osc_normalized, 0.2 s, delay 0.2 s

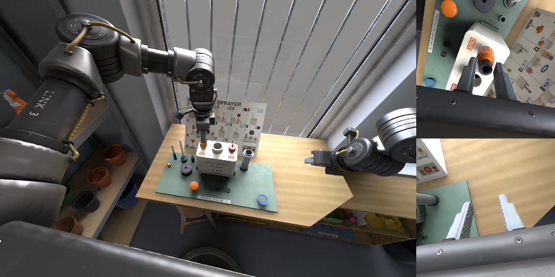R 500 -320 232, 52 0 -86, 0 -100 0, 42. L 544 110 241, 0 0 -100, 97 23 0, 27. Base. Camera 129 14 685, 67 12 -73, 18 -98 0

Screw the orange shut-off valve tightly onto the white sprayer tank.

[0.000, 0.000, 0.000, 0.000, 0.000, 0.000, 0.23, 0.000, 0.000, 0.000, 0.000, 0.000, 0.000, 0.99, 0.000, 0.000, 0.000]
